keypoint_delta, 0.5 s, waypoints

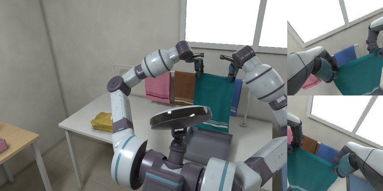R 501 517 1235, -7 96 26, 46 -20 86, 0, tips 21 49 153, 30 66 154, 6 65 154. L 336 517 1322, 25 96 8, -45 19 -87, 0, tips 22 -48 153, 30 -66 154, 6 -61 155. Base. Camera 1816, -2 44 90, 100 4 0

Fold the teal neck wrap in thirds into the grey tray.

R485534483500501491504500499t501509497i500493498m500498499 L490534480493501500493501500t501491497i500505498m500504498 B500500500
